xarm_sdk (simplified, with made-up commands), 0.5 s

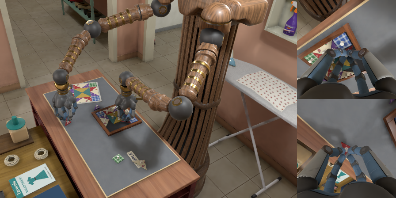R 798 -88 937, 0 0 -100, -11 99 0, 17, tips 0 -19 178, 19 0 179, 0 18 179, -18 0 179. L 487 71 928, -1 0 -100, -30 95 0, 5, tips 0 13 178, 12 1 178, 0 -12 179, -13 0 178. Base. Camera 1103 1229 2078, -44 -66 -61, -86 51 6
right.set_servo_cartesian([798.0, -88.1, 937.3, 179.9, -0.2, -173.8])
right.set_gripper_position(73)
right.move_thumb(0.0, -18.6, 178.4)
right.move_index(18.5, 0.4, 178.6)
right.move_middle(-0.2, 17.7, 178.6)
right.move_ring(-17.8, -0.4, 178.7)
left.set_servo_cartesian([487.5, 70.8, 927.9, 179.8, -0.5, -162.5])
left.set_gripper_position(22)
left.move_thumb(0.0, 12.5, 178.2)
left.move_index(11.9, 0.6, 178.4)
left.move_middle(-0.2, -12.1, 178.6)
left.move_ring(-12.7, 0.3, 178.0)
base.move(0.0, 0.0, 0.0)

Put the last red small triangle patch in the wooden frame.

right.set_servo_cartesian([796.1, -89.3, 914.1, 179.9, -0.2, -173.8])
right.set_gripper_position(74)
right.move_thumb(0.0, -18.7, 178.4)
right.move_index(18.7, 0.3, 178.6)
right.move_middle(-0.2, 17.7, 178.3)
right.move_ring(-17.8, -0.4, 178.5)
left.set_servo_cartesian([486.2, 69.5, 920.8, 179.8, -0.4, -162.4])
left.set_gripper_position(0)
left.move_thumb(0.0, 2.5, 172.3)
left.move_index(-3.1, 0.4, 169.4)
left.move_middle(0.7, 3.0, 169.5)
left.move_ring(2.2, 0.2, 169.0)
